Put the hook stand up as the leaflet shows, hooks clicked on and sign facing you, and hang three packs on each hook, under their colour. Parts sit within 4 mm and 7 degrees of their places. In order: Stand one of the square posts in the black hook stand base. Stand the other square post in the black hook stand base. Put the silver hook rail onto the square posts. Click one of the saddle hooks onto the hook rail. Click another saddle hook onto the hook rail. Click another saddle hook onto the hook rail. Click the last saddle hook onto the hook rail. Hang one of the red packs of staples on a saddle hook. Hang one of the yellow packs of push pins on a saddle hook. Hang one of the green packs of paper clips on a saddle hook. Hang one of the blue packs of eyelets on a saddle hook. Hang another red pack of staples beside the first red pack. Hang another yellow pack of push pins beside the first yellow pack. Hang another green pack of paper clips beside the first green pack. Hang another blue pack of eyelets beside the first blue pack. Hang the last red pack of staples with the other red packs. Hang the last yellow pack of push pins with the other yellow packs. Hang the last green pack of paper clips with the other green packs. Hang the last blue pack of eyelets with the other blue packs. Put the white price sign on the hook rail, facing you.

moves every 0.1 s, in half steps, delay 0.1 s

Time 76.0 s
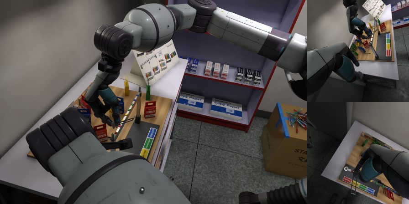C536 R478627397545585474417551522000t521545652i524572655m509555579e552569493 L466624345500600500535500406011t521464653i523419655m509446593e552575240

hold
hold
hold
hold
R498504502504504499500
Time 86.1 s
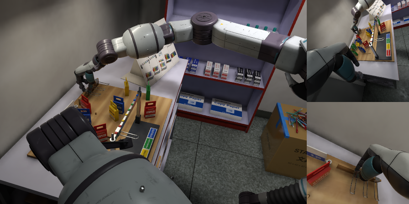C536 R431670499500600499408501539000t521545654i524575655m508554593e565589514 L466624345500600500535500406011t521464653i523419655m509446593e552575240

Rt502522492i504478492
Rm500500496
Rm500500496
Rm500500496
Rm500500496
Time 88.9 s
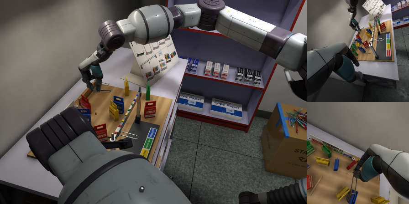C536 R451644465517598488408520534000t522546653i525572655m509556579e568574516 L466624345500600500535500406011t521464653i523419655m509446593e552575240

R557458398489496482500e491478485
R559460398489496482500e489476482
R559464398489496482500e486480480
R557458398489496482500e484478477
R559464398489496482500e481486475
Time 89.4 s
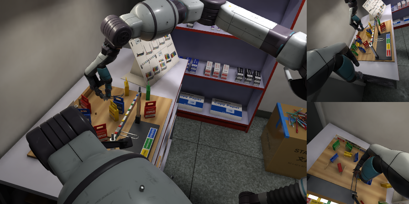C536 R464635442529594481410534529000t522546653i525572655m509556579e566567513 L466624345500600500535500406011t521464653i523419655m509446593e552575240

R557460398489496482500e481484473
R555464401489498482500e481486471 Le502496500
R552472407491498483500e481490471
R539496432494498487500e484500479
R522514462495498493500
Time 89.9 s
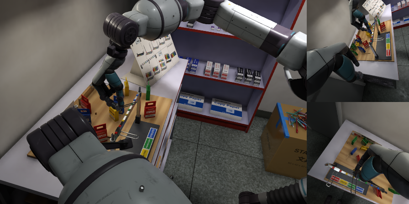C536 R479626418542587475416548523000t522546653i525572655m509556579e562563506 L466625345500600500535500406011t521464653i523419655m509446593e552574240

R507520484
R504516497t503515495i501486495
Rt503510497i500492497m500501499
hold
hold
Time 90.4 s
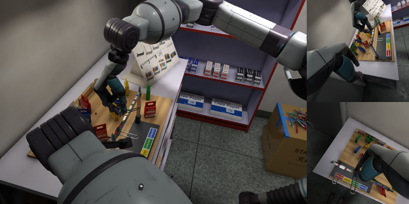C536 R482628413545585473417551522000t522546653i524573655m509556579e560565505 L466624345500600500535500406011t521464653i523419655m509446593e552574241

Rt502509497
hold
R500504502501500496500
R502508502501500494500
R502512502501498494500
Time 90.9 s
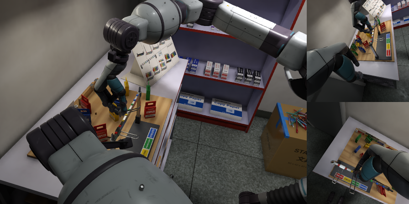C536 R483628413547584473418553522000t522545653i524573655m509557578e560565505 L466624345500600500535500406011t521464653i523419655m509446593e552574240

R502512502
R502512502
R500512500
R500512500
R504508499
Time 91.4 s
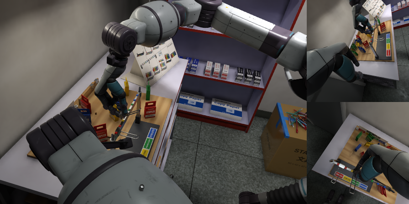C536 R483631413549583474419554521000t522545653i524573655m509557578e559567504 L466624345500600500535500406011t521464653i523419655m509446593e552574240

R508502499
R509500496
R509498496502502502500
R514498498505504517500
R518496497508506535500t501512497i502487497
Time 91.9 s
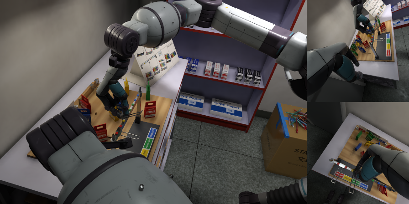C536 R484632413547584474418553523000t523546653i524574655m509557578e560567505 L466624345500600500535500406011t521464653i523419655m509446593e552574240

R522496496510508545500t501514496i502485496e534464532
R524498496510508547500t502516495i503483495 Le498508500
R521504494510508547500t502518493i503481493m500499501
R519510494510508545500t503520493i504478492
R511510494508508531500
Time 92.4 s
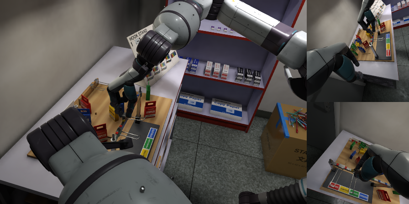C536 R487632412510598480406516531000t522546653i524573655m509556578e567560512 L466624345500600500535500406011t521464653i523419655m509446593e552575240

R504512497t502520493
R497512496500504502500
R496514499500504500500t502518494i503482493
R496512503500504500500t501511496i501488496m500501499
R499506508t501509497i500490497
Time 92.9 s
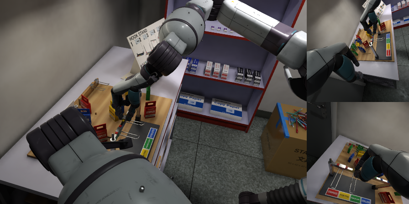C536 R487635411499598482407506536000t522546653i525573655m509555579e567561512 L466624345500600500535500406011t521464653i523419655m509446593e552575240

R501502506510502498500e494484489
R500504498527500493500t502511497i502490497
R498504490533500490500
R499504492523500494500
Rt501513496i501488496m500499501
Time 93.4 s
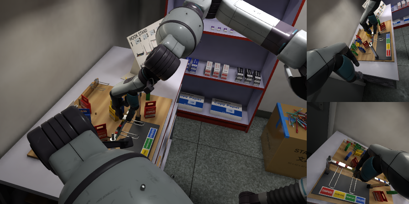C536 R487636412503600498407504538000t522545653i524573655m509556578e563557505 L466624345500600500535500406011t521464653i523419655m509446593e552574240

Rt502515495i502485495
Rt502518494i503483494
Rt502520493i503482493
R498504498t502522492i503480492
R498506498
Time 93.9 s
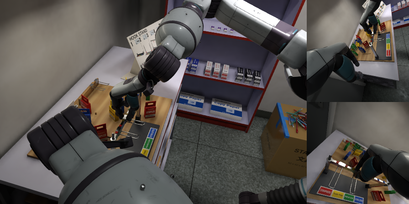C536 R487636412503600500407503538000t522545653i524572655m509555579e562556503 L466624345500600500535500406011t521464653i523419655m509446593e552575241

R500510500t503521492
R500514502e500502502
R500520502e498504498
R500522502500500498500
R500522502
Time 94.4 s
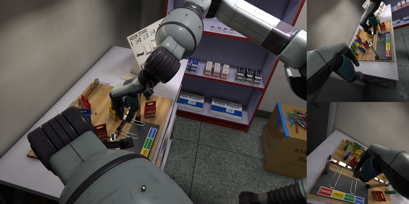C536 R487636412503600500407503538000t522545653i524572654m509555579e561556503 L466624345500600500535500406011t521464653i523419655m509446593e552575240

hold
R500518502
R498508502
R498500502
R500498502
hold
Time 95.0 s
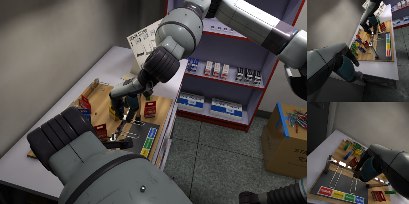C536 R487636412503600500407503538000t522545653i524572654m509555579e561556503 L466624345500600500535500406011t521464653i523419655m509446593e552575240

hold
hold
Rt502521493i503481493
R498498500t501510497i502491497
Rt500499500i500499500
